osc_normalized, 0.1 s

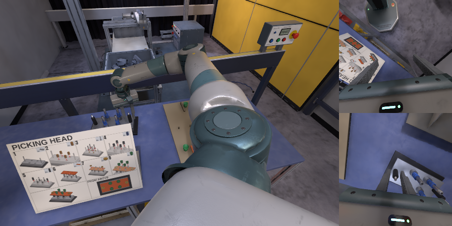R 578 -514 75, 0 0 -100, 61 79 0, 35. L 498 155 367, 0 0 -100, 0 100 0, 128. Base. Head -62 45. Camera 94 -74 722, 33 -63 -70, -89 -46 0

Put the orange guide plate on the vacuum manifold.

[-0.005, 0.002, 0.008, 0.000, 0.000, 0.000, 0.45, 0.000, 0.000, 0.000, 0.000, 0.000, 0.000, -1.00, 0.000, 0.000, 0.000, 0.000, 0.000]
